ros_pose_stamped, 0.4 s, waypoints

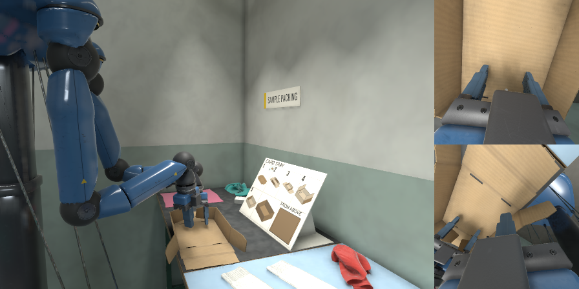R 395 -90 99, 10 12 -99, -74 -65 -16, 0. L 474 68 28, -5 -26 -97, -99 14 1, 70. Base. Camera 155 -943 462, 38 92 -10, 93 -38 -1
right_pose: {position: {x: 0.3947, y: -0.0904, z: 0.0988}, orientation: {x: -0.909, y: 0.409, z: -0.020, w: 0.077}}
right_gripper: {position: 0.0000}
left_pose: {position: {x: 0.4741, y: 0.0683, z: 0.0280}, orientation: {x: 0.652, y: -0.747, z: 0.083, w: 0.103}}
left_gripper: {position: 0.0698}
base: {forward: 0.0000, left: 0.0000, turn_left: 0.000}

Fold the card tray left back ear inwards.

right_pose: {position: {x: 0.3532, y: -0.0955, z: 0.0980}, orientation: {x: -0.959, y: 0.278, z: -0.039, w: 0.046}}
right_gripper: {position: 0.0002}
left_pose: {position: {x: 0.4745, y: 0.0687, z: 0.0112}, orientation: {x: 0.652, y: -0.747, z: 0.083, w: 0.102}}
base: {forward: 0.0000, left: -0.0001, turn_left: 0.000}
